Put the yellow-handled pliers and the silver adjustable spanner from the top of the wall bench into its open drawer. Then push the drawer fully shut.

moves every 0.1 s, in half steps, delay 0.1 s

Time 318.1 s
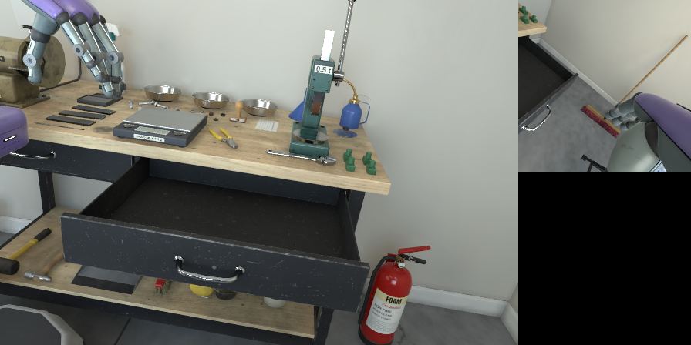C524 R443528378500600500600500490093t515490622i521603619m504605623r487605619l472601598e398492390

hold
R511504509500498500500m500499500
R527510525500496500500
R547518545500494500500t500503500i500499500r500499500l500499501
R565524561500492500500t500512502i500495502m500497501r500497500
R571526575500490500500t500502500i499500500m500499500
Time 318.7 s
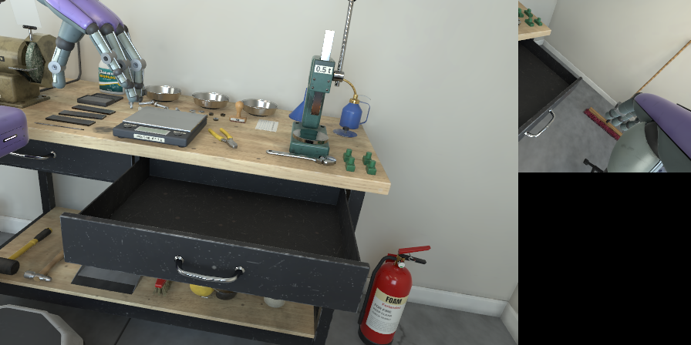C524 R450531385500600500600500493093t515492622i521603619m504604623r487605620l472601599e403493393

R564526585501490498500t500510501i500495501m500496500r500498500l500498501
R556526594501490498500t500497499i500501500m500500499l500499501
R548526598501490498500t500502500i500498501m501500500r500498500l500498501
R543526602501490498500t500511501i500495502m500497501
R540526604501490498500t500498499i500501500m500498500
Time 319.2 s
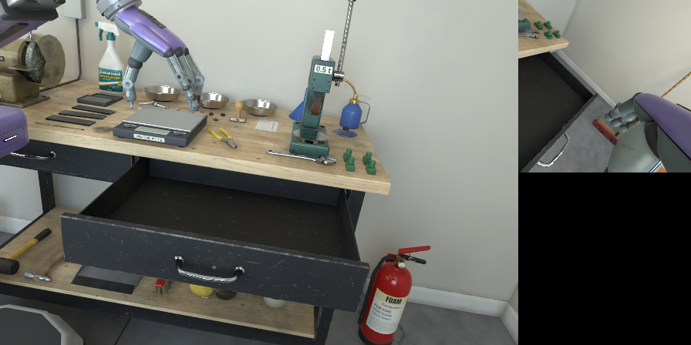C524 R467539411499600499600501503086t515499623i521599621m504602623r488601620l472598600e418500413

R534526606501490498500t500498499i501500500m499500500r500499500
R528526607501490498500i500501500r500501500l500502499
R523526608501490498500m500498500r500498500l500501500
R517526609503490499500t500505501i500498501m500498500r500497500l500498501
R510526609503490499500t500501500i500499500m500499500r500499500l500501500
